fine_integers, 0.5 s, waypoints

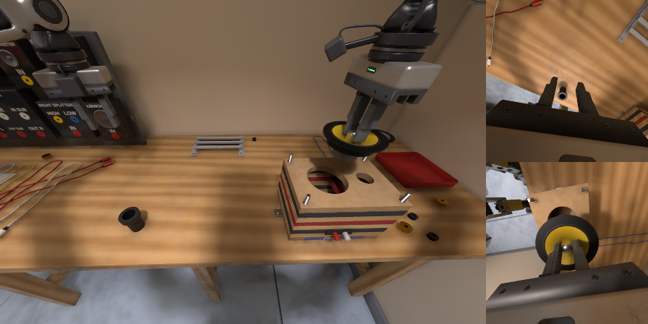R 405 -219 1146, 0 -1 -100, 100 9 0, 22. L 502 351 1115, 0 0 -100, 29 -96 0, 37. Base. Head 0 40. Camera 125 0 1304, 76 0 -64, 0 -100 0
40505,-21949,114613,21193,23100,-29,2159,50212,35078,111532,-31046,-4680,22,3656,0,0,0,-16,6996

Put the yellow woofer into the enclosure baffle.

39574,-20151,113105,20434,23844,116,0,50194,35033,111597,-31047,-4678,4,3656,1,-4,0,-19,6996
